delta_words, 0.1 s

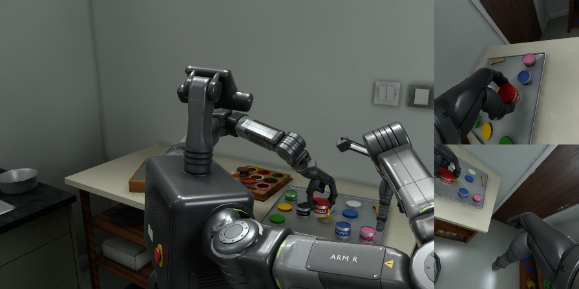R 383 416 783, 0 100 0, 75 0 66, 96, tips 15 -12 123, 21 106 124, 4 106 125, -13 107 122, -28 104 102. L 316 548 1123, 0 100 0, -96 0 -28, 38, tips 14 -21 124, 24 -75 125, 6 -73 125, -10 -43 56, -22 -42 51. Base. Camera 646, 0 29 96, 100 1 0

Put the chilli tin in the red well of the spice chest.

R right 0 L left 8 up 8 away 30 tipaway 0 close 15t502475493i499514497m500513496r500500500l501501501 B500500500
